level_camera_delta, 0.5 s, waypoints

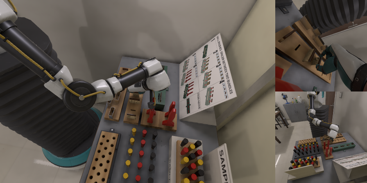R 11 663 471, 6 93 37, -99 0 16, 16, tips 15 25 124, 16 69 125, 7 43 68, -10 40 60, -21 40 54. Base. Camera 704, 2 81 58, 100 -3 0

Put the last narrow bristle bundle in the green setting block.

R504452504500509500485t502522494i503478493m500500497r500501496l500501498 B500500500
